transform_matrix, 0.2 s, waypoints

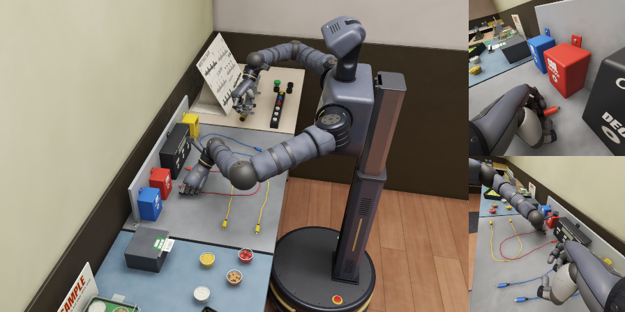R 418 -79 1054, -29 29 -91, 70 71 0, 14, tips 17 26 107, 17 68 107, 6 44 74, -10 40 66, -21 39 60. L 601 235 856, 40 -10 -91, -19 -98 3, 14, tips 17 -26 106, 17 -68 107, 6 -44 74, -10 -40 66, -21 -39 60. Base. Camera 144 1410 1985, 17 -77 -61, -98 -21 0
right matrix: -0.649 0.705 -0.288 0.418 0.643 0.710 0.288 -0.079 0.407 0.002 -0.913 1.054; gripper: 0.014; thumb: 0.017 0.026 0.107; index: 0.017 0.068 0.107; middle: 0.006 0.044 0.074; ring: -0.010 0.040 0.066; little: -0.021 0.039 0.060
left matrix: 0.898 -0.190 0.396 0.601 -0.162 -0.981 -0.102 0.235 0.408 0.027 -0.912 0.856; gripper: 0.014; thumb: 0.017 -0.026 0.106; index: 0.017 -0.068 0.107; middle: 0.006 -0.044 0.074; ring: -0.010 -0.040 0.066; little: -0.021 -0.039 0.060
base: 0.000 0.000 0.000

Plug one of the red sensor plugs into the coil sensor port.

right matrix: -0.649 0.705 -0.288 0.419 0.643 0.710 0.288 -0.079 0.407 0.001 -0.913 1.054; thumb: 0.017 0.027 0.106; little: -0.020 0.039 0.060
left matrix: 0.899 -0.190 0.395 0.601 -0.163 -0.981 -0.103 0.236 0.407 0.028 -0.913 0.856; gripper: 0.013; thumb: 0.017 -0.028 0.106; index: 0.017 -0.066 0.108; middle: 0.006 -0.044 0.073; little: -0.020 -0.039 0.060
